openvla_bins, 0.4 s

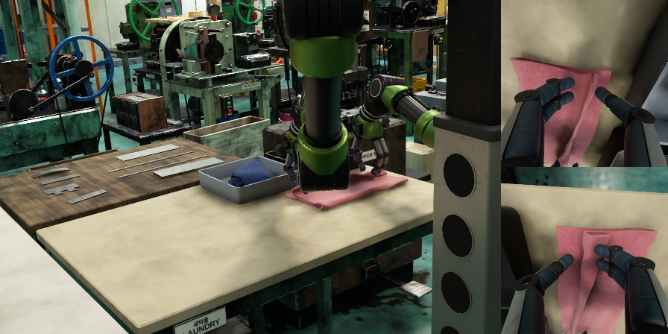R 335 0 1772, 10 96 26, 67 13 -73, 29, tips 0 -24 145, 12 22 146, -12 22 146. L 137 49 1657, 10 96 26, -62 -15 77, 29, tips 0 24 145, 12 -22 147, -12 -22 147. Base. Camera 581, -7 -95 -29

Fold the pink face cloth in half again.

118 109 139 159 117 154 57 128 129 128 128 128 128 128 128 128 120 111 135 161 117 152 57 128 127 128 128 128 128 128 128 128 128 128 128
